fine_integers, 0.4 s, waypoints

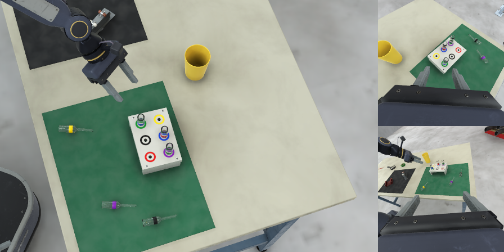R 394 -79 290, 43 70 -56, 77 -62 -18, 110. L 519 375 167, 62 -16 -76, -24 -97 1, 56. Camera 806 -263 1597, -6 38 -92, 94 33 8
39380,-7911,28959,-21937,-9316,-10283,11000,51920,37482,16694,28450,-3442,10375,5610

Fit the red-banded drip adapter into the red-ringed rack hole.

39397,-7919,28953,-21919,-9333,-10278,11000,60719,34444,14053,29126,-3340,9023,3914
